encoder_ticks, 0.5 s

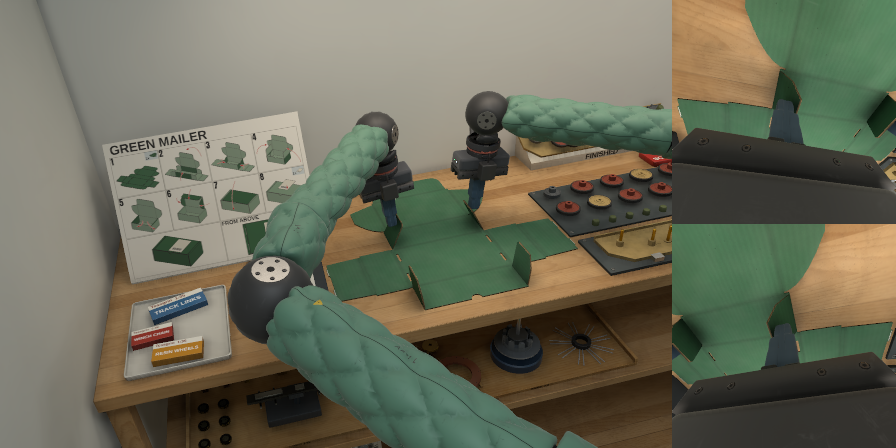R joints 93 27 -85 81 94 -91 63, 906 -53 59, 2 10 -99, -16 -98 -11, 0. L joints 100 30 -96 76 103 -87 36, 936 135 59, -1 -10 -99, -15 -98 10, 0. Torso joints 457. Base. Camera -68 590 777, 80 -26 -55, -37 -92 -10
3109,2355,1078,2967,3118,1016,2768,0,3182,2395,954,2914,3215,1061,2460,0,457,0,0,2048

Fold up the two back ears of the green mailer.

3090,2336,1067,2957,3111,1051,2775,0,3154,2383,960,2921,3208,1088,2477,0,458,0,0,2048
